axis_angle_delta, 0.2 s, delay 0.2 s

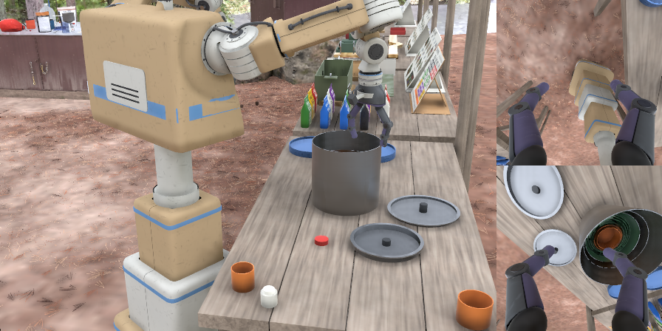R 392 -351 233, 5 1 -100, 1 100 1, 78, tips 0 -48 146, 0 47 147. L 390 279 253, -1 0 -100, 35 -94 0, 99, tips 0 58 146, 0 -57 147. Base. Camera -807 -1217 722, 62 70 -36, 74 -67 -3

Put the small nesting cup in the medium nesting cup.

right position: -3.5 -9.7 -1.7; rotation: -0.02 0.12 -0.99 6.0; gripper: 7.7; thumb: 0.0 0.0 0.0; index: 0.0 0.0 0.0
left position: 0.0 0.0 0.0; rotation: -0.52 -0.85 0.01 0.1; gripper: 9.9; thumb: 0.0 0.0 0.0; index: 0.0 0.0 0.0
base: 0.0 0.0 0.0
